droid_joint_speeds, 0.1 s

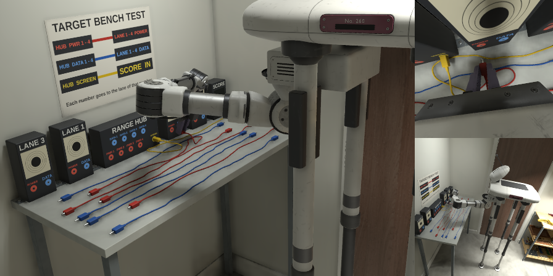R joints -38 97 94 113 -70 -77 -77, 774 -142 899, 44 -1 -90, -2 -100 0, 15. Torso joints 611. Base. Camera -333 999 1450, 61 -71 -35, -77 -63 -7

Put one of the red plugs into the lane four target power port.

[0.00, 0.01, 0.02, -0.01, -0.01, 0.01, -0.04, 1.00, 0.001, 0.000, 0.000, 0.00]
